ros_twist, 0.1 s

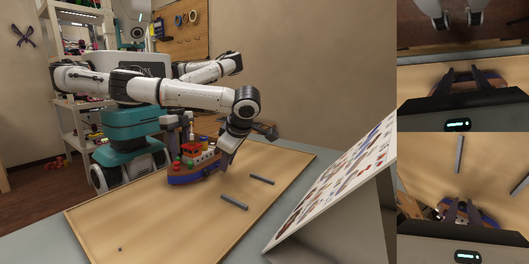R 504 38 873, -42 30 -86, 4 -94 -35, 26. L 324 8 860, 10 0 -100, -3 100 0, 55. Base. Camera 837 -449 1161, -65 70 -29, 74 67 -3

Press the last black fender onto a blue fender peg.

right_twist: {linear: {x: -0.003, y: 0.008, z: -0.045}, angular: {x: -0.05, y: 0.03, z: -0.02}}
right_gripper: {position: 0.000}
left_twist: {linear: {x: 0.000, y: 0.000, z: 0.000}, angular: {x: 0.00, y: 0.00, z: 0.00}}
left_gripper: {position: 0.055}
cmd_vel: {linear: {x: 0.000, y: 0.000}, angular: {z: 0.00}}
